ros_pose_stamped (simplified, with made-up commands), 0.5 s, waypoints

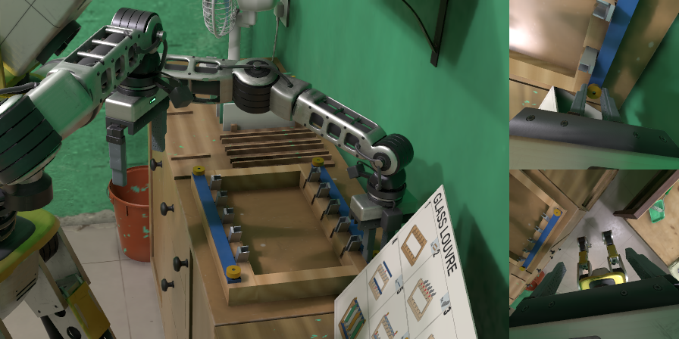R 278 -25 326, 0 0 -100, 0 -100 0, 110. L 611 262 71, 0 0 -100, 75 66 0, 25. Base. Camera 829 -973 941, -31 81 -50, 92 38 5
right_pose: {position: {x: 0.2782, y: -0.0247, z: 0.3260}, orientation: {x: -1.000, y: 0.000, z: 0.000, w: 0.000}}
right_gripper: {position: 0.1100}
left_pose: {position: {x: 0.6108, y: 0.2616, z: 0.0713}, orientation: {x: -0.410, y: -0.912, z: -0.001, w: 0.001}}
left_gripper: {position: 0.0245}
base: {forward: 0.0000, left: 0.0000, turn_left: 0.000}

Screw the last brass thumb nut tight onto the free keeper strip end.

left_pose: {position: {x: 0.6109, y: 0.2616, z: 0.0713}, orientation: {x: -0.825, y: -0.565, z: -0.001, w: 0.000}}
left_gripper: {position: 0.0000}
base: {forward: -0.0001, left: 0.0000, turn_left: 0.000}
